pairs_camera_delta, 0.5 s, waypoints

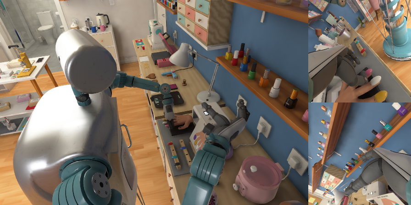R 218 7 605, -9 -69 72, 100 -5 7, 96, tips 15 -12 123, 21 106 124, 4 106 125. L 92 140 1138, 12 79 60, -19 -57 80, 15, tips 17 -24 112, 18 -64 108, 6 -43 73. Base. Camera 863, -9 -80 -59

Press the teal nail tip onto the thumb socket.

R: position x=+0 y=+0 z=+0 | L: position x=-5 y=+28 z=-76 rotation rx=+2.4 ry=+9.8 rz=-13.0 grip=-5 thumb thumb_x=+0 thumb_y=-6 thumb_z=-5 middle middle_x=+0 middle_y=+0 middle_z=+1 | base forward=+0 left=+0 turn_left=+0.0
